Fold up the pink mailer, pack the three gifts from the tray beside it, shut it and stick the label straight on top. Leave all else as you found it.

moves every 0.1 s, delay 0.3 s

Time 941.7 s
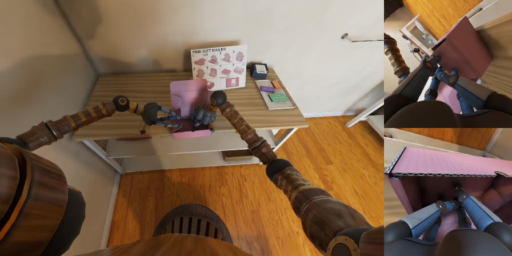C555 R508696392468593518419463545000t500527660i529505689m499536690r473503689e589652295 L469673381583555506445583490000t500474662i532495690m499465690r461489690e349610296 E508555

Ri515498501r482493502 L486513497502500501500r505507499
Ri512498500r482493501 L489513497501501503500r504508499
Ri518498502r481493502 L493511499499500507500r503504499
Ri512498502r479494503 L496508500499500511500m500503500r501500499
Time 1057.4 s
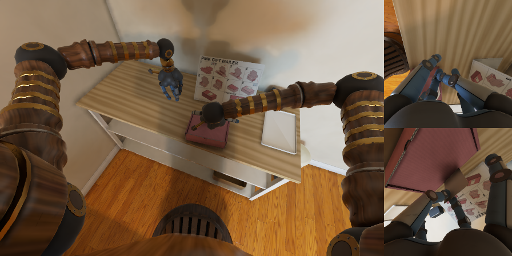C555 R528665375516579559520439576000t500495679i615500677m500511678r373500672e615576326 L471656417503599510451493587000t500473661i532494689m499464690r468496689e388564346 E508555

R498514486505500499500e492513502 Lm500502500
R497513486505500499500e490511503 Lm500504499
R497513487504500499500 Lm500504499
R498510490503500499500
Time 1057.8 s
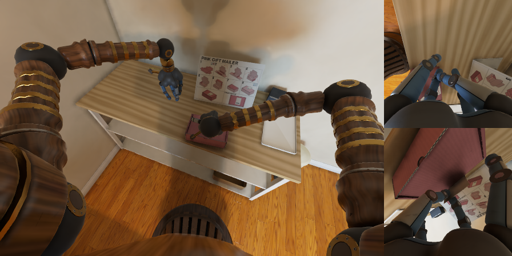C555 R527671371517575563519434573000t500495679i615500677m500510678r373500672e613582326 L471656417503599510451493587000t500473661i532494689m499464690r468496689e388564346 E508555

R499504494
hold
hold
Lt500500499
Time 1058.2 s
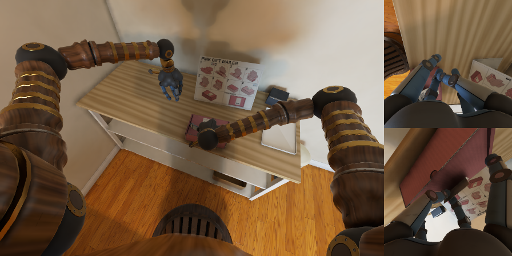C555 R526677366518571568518429568000t500495679i615500677m500510678r373500672e608588327 L471657417503599510451493587000t500473661i532494689m499465690r468496689e388564347 E508555

L511502494
R501499498500501500500 L529507485m500502499
R501500498500502500500 L543510479t500498499
R500500497500503500500 L546511478e531507514
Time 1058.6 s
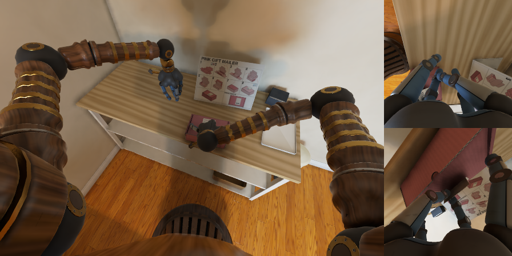C555 R525677366518571568518429569000t500495679i615500677m500510678r373500672e608588327 L472657416503599510451493587000t500474661i532494689m499465690r468496689e389565347 E508555

Re498505500 L545511478500499500500e531506513
L543510478e530508511
L541509479t500499499m500502500e530509510
L538510481t500498499e530511509
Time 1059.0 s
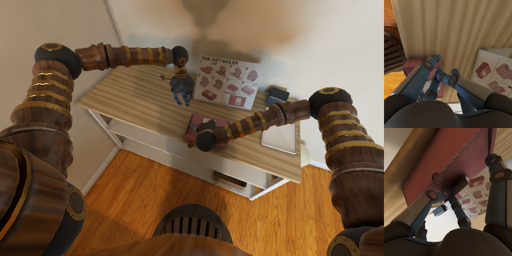C555 R525676365520571567520430568000t500495679i615500677m500510678r373500672e607588328 L489661409503599510450493587000t500473661i532494689m499465690r468496689e397566351 E508555

L534508484e529509508
L530507486t500498498m500502500
L528506487t500498498
L528506487
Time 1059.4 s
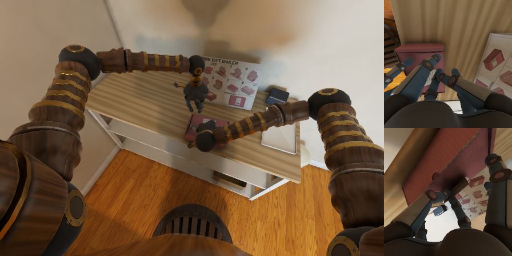C555 R525677365520571568520429568000t500495679i615500677m500510678r373500672e607590328 L508667400503599510450493586000t500472660i532494689m499464690r468496689e412570355 E508555

L526508487m500504499
L523509488e522507503
L518510490e518507502
L512512492m500502499e513508501
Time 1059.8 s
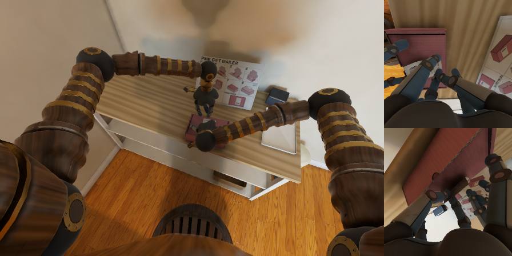C555 R525677365520571568520429568000t500495679i615500677m500510678r373500672e607590328 L520670394503599510450493586000t500472660i532494689m499463690r468496689e421574357 E508555

L505513494
L502512496
Rt500503498m500491495r499500499 L500509498t500499499m500506499
Rt500501500m501500500r499500500 L499507499m500507499
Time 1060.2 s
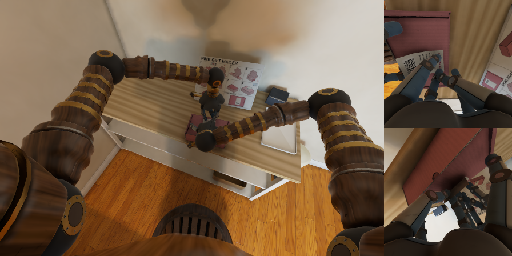C555 R525677365520571568520429568000t500495679i615500677m500510678r373500672e607590328 L526676391503599510450493586000t500472660i532494689m499464690r468496689e427576358 E508555

Rt500499500m500501500 Lm500507499
R500499499t500499500m500502500r499500499 Li500499500m500503500
Rt500498499m500502499 Lt500499498
Rt500497500m500503500r501500501
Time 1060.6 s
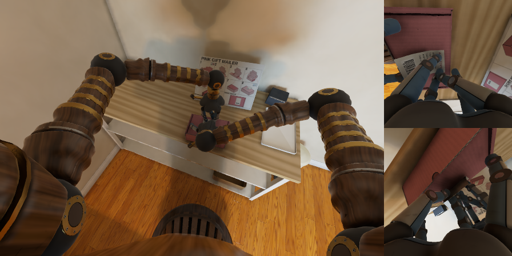C555 R525677365520571568520429568000t500494679i615500677m500511679r374500673e607590328 L526677391503600509450494586000t500472661i532496689m499466690r468496689e427578358 E508555

Rt500487500i513500494m500509501r492500495 Lt500500499m500502499
Rt500483501i517500491m500511501r487500491 Lt500500499
Rt500480500i521500487r491500494
Rt500489497i518500487m500504500r494500495 Lt500499499i501498500m500503499
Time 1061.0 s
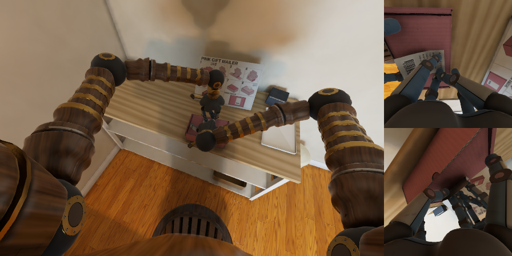C555 R525677365520571568520429568003t500491679i616500677m500513678r372500672e607590328 L526677391503600508450494586000t500474661i532495689m499466690r468496689e427578358 E508555

Ri514500490r494500495 Lm500501500
Ri509500493r491500493
Rt500499500 Lt500499499
Rt500501501 Lm499503500
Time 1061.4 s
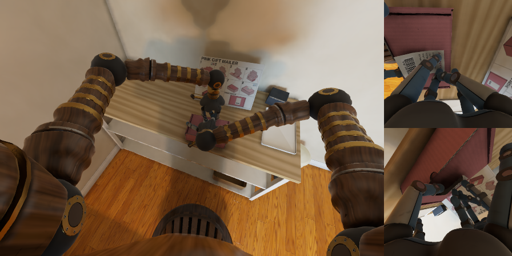C555 R525677366520570568520429567030t500472677i642500661m500523679r361500664e607590328 L526677390503600508450494586000t500474661i532494689m500466689r468496689e427578358 E508555

R499499496t500503502i501500499 L499506500i500500501m499505499
Rt500505501 Lt500498499m499506499
Rt500505501r498500498
Lt500499499
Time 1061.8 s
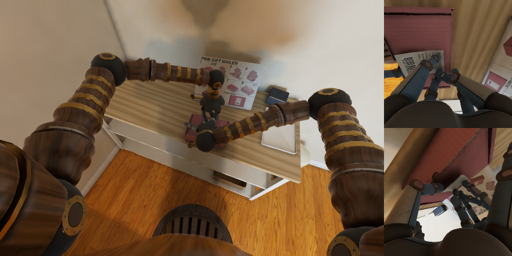C555 R525677365520571568520429568031t500472678i645500658m500523679r355500659e607590328 L526677391503600508450494586000t500474661i532494689m500466690r468496689e427578358 E508555

Li502500500
Ri502500498 Lt500501500i503500500
Lt500499499i502500500
Li506500501
